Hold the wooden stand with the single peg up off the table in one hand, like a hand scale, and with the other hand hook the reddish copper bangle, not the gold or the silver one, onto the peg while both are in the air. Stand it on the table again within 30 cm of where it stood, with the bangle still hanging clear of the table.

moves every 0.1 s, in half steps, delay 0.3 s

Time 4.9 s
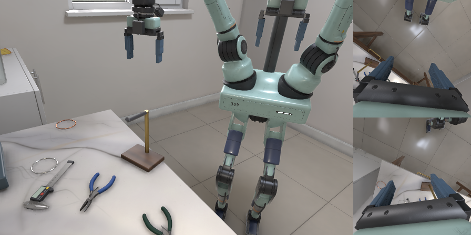C528 R475554455500600500595500468094e523489512 L572534431500600500595500468094e637484467

hold
R496504499500502502500 L494504499498502501500
R488508497498504501500 L487510495497504503500
R473520493495510505500 L470524490492508508500
R454534488492516508500 L451538483486514515500
R432548483488522514500 L428554475480522522500
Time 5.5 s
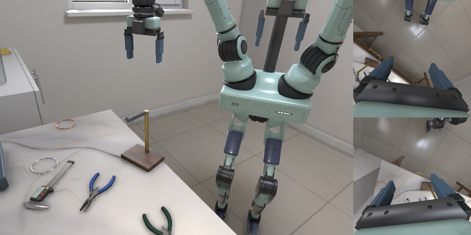C528 R475554455500600500595500468094e523489512 L572535431500600500595500468094e637484467

R417558477485528517460 L411568469475526527460
R406564474483532518460 L399576466471530532460
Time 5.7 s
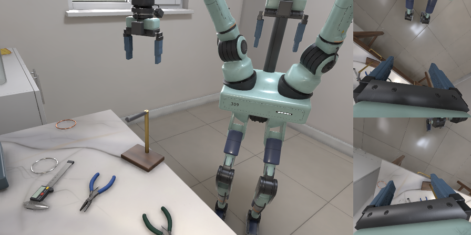C528 R473556454499600499594501465094e522490511 L570536430497600498594502466094e636484467

R399568474481534518460 L393580466469532533461
R395568473480534520476 L391580466469532533500
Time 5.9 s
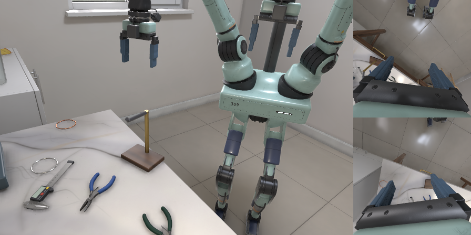C528 R467560453495600496592503460094e520491509 L564540428491599493592505460094e635485466

R395566475480534520500 L391580468469532533500
R393566473480534520500 L391580468469532533500
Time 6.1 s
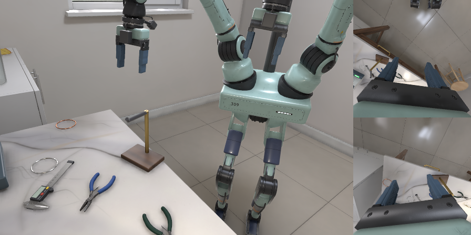C528 R460565451490599492587505452051e518494507 L556547425483598486588509453046e634486465

R395566473480534520500 L391580468469532533500
R395568475480534520500 L391578468468532535500
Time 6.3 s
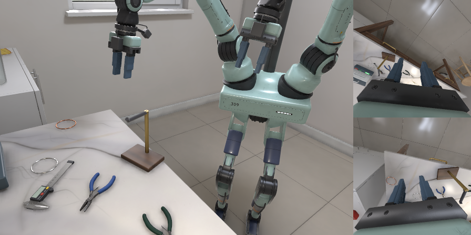C528 R452570449484598488582507444036e515497504 L548553423473594480582512445046e631487464

R397568476480534520500 L390576470468532535500
R399568476480534520500 L392574470468534535500
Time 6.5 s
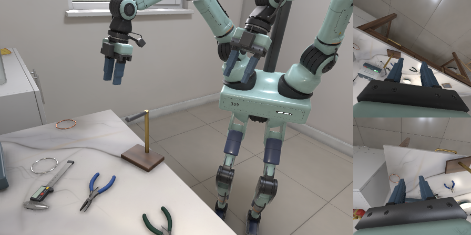C528 R444575447478596485576508436036e512501501 L540559420463590475576514437046e627489462

R403568477480534520500 L392574472469534533500
R407570478482534520500 L393572473469534533500
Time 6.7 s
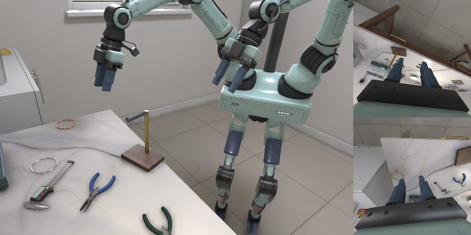C528 R436580445472594483570508429036e509506498 L531565417453584471569514430046e623491460

R410570479482534520500 L393570475469532533500
R416572481482534520500 L395566475469532533500
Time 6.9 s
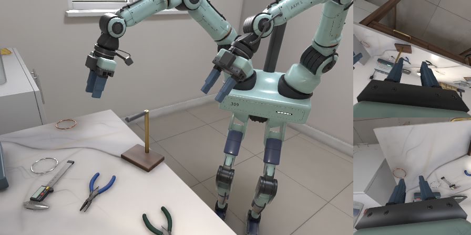C528 R428586443465592481563508423036e506511495 L523571415444577469562514423046e617495458

R422572482480534520500 L397562476469532533500
R432570485480532520500 L403556475469532531500
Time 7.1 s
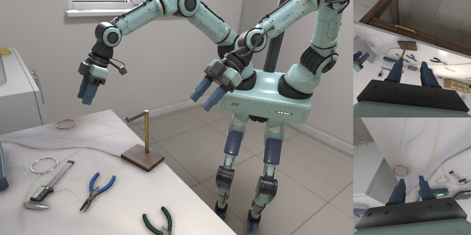C528 R421591441459589480555507417036e503517492 L515576413435569468554512416046e610499458

R441566487483528518500 L411550477472530530500
R454554488486524515500 L426540481477524525500
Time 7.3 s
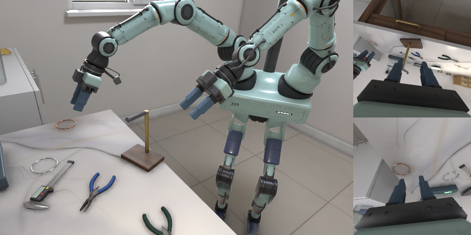C528 R416595440454587480549506413036e502520490 L508581411428562469547511413046e605501459

R467542492491518512500 L446530486482516520500
R481526493 L467518492488510514500
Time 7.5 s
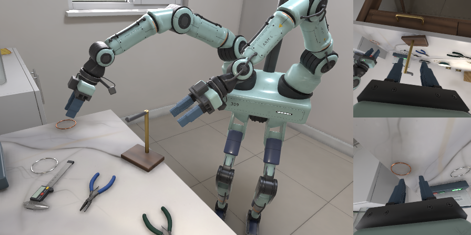C528 R409602439446582480539503408036e500529486 L499586409419552471537506407046e594512458

R490512498497506505500 L483510496
R496504499
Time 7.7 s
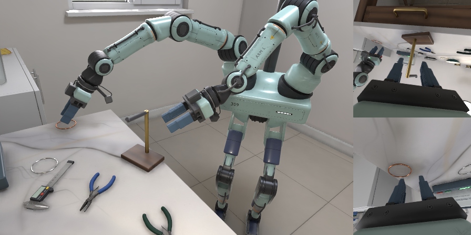C528 R405606438442579481532501405036e500534484 L493589408414544474530503405046e591518456

hold
hold
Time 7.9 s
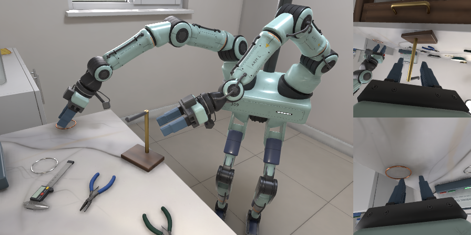C528 R404609437440578482530500404036e500536483 L491591407412540475528501404046e589520456

hold
hold
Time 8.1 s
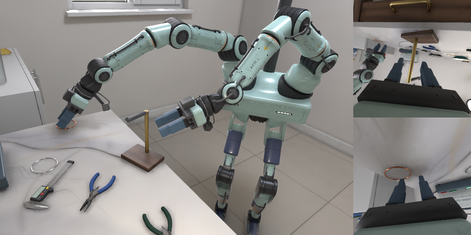C528 R403609437439577482529500404036e500536483 L490591407412540475527500404046e589521456

R500502500 L494500499
R500506500 L485504494
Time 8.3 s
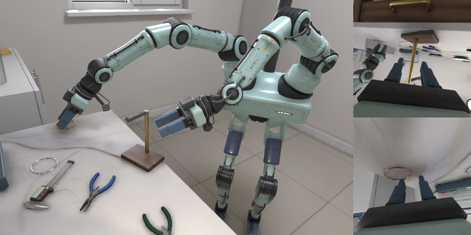C528 R403609437439577482529500404036e500536483 L490591407412540475527500404046e589521456

R500512498 L468510490
R500516498 L455518484
R500518498 L446522484
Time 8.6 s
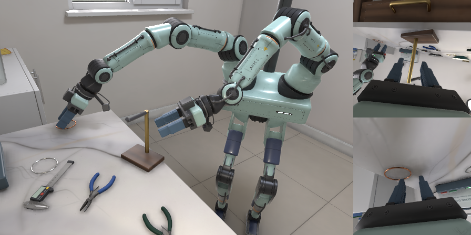C528 R404609437439577482529500404036e500536483 L489591407412539475527500404046e589521456

R500518500 L446522484
R500514500 L456518487
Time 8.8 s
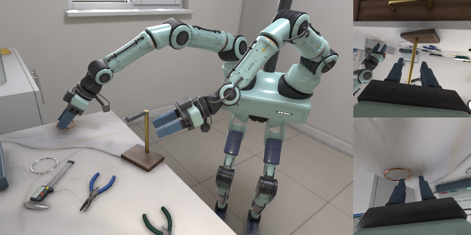C528 R404610437439577482529500404036e500537483 L486592406412540475527500404046e587525455

L471512491
R502506500 L483506494
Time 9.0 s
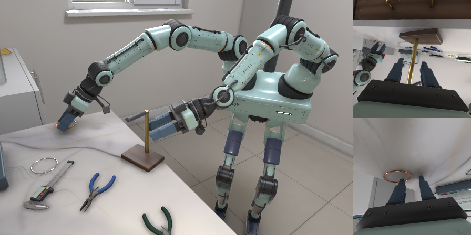C528 R404612437439577482529500404036e500538482 L482594405412540475527500404046e586530454

hold
hold
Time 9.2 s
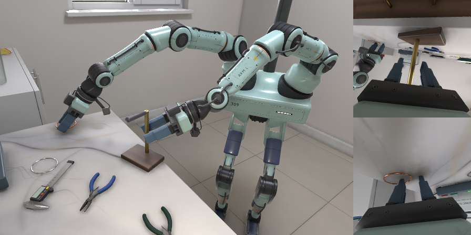C528 R404612437439577482529500404036e500539482 L479595404412540475527500404046e585533453

R500504500500500498464 L500500500500500500460
L500500502500500500460
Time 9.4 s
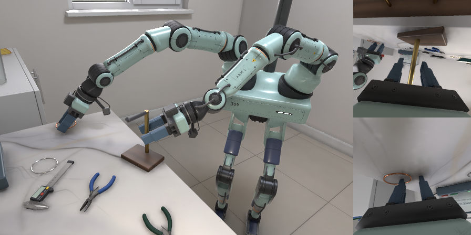C528 R404612437439577482529500404036e500539482 L478596403412540475527500404046e584535453

L500500502500500500463
hold
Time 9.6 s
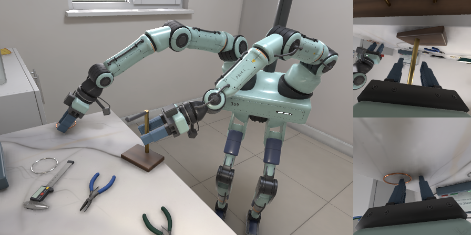C528 R404612437439577482529500404036e500539482 L478596403412540475527500404037e584535453

hold
hold
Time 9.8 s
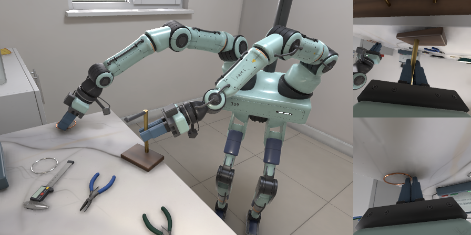C528 R404612437439577482529500404001e499539482 L478596403412540475527500404011e584535453

R503500497497502497500 L500496500
R505494495493506494500 L500492500
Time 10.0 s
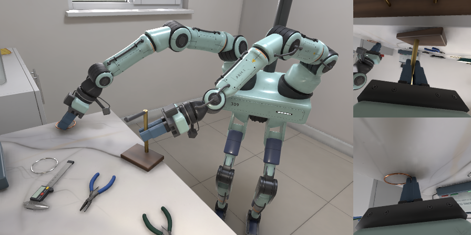C528 R404612437439577482529500404001e499539482 L478596403412539475527500404011e584535453

R513484491488512489500 L500484500
R516472487483518485500 L500474500
R523458483478526480500 L500466500
R526452478473530475500 L500462502
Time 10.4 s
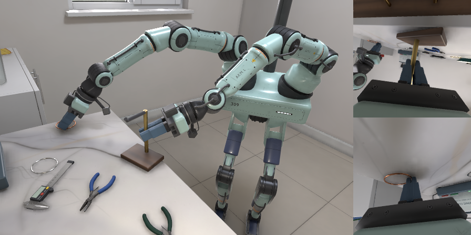C528 R404612437440578482527498404001e499538483 L478596403412540475527500404011e585534453

R531448475470532472500 L500462502
R534450472470534472500 L500462502
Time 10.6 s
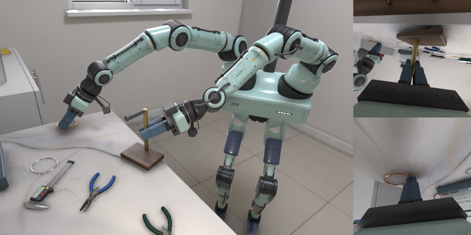C528 R405610436442580481522493403001e500537483 L478594403412540475527500404011e585533453

R539450469470534472500 L500464502
R542452463470534472500 L501466504
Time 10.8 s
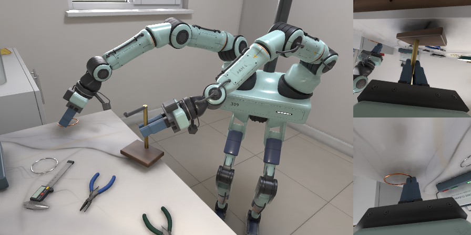C528 R407606434446582480513485402001e500535483 L478591404412540475527500404011e586531453

R545452462470534472500 L501470502
R545452460470534472500 L501472504
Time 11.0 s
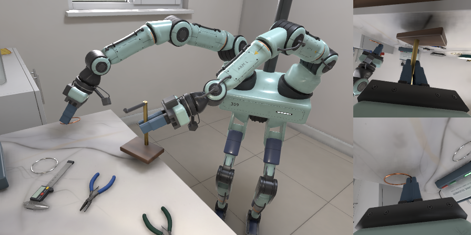C528 R409604433450584478506478403001e500534484 L478589404412540475527500404011e586530453

R548452459471534470500 L499474504500498500500
R550452457471534470500 L499474504
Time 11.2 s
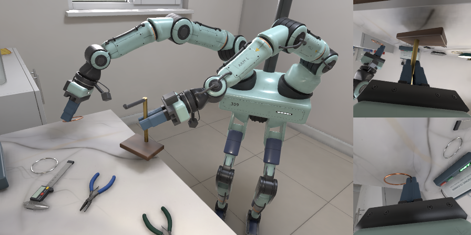C528 R413599429455586475492468405001e501531484 L478585404412540475527500404011e587528453

R553452456469536469500 L499478504
R553454454468536471500 L501480504e499486512
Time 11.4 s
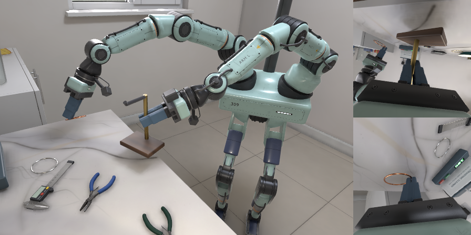C528 R417595426459587472481462409001e502529483 L478584404412540475527500404011e588526453

R554454452468534471500 L501482504e499486512
R554454452470534472500 L501482504e499486510
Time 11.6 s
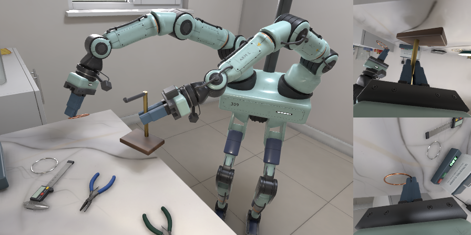C528 R420591423463588469469457415001e503527483 L478582405412540474528500404011e588525453

R556456450471534470500 L501484504e500488506
R556456450471534470500 L500488502e501490504
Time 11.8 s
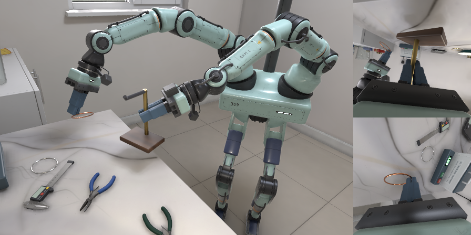C528 R425588419467587465458453423001e505525483 L478580405412540474528500404011e588524454

R556458450470534472500 L499490504500498502500e501492504
R554456450470534472500 L499490504e501492504
